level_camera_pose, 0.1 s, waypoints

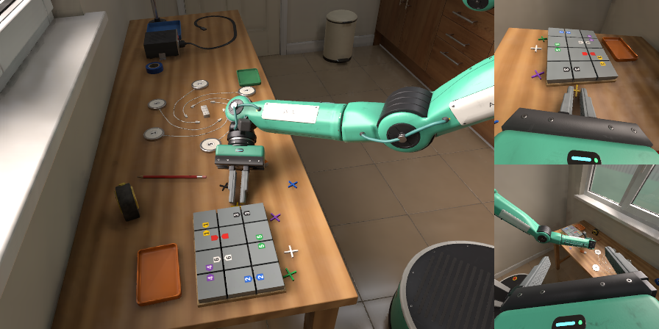R 323 140 979, -55 42 -72, -83 -30 46, 110. L -49 597 580, -9 54 -84, -99 1 11, 14. Camera 612, -3 65 76, 100 5 0
R581535495445542428417470546110 L488649395491554416401501511014

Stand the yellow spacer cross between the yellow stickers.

L488649395491554416401501511000
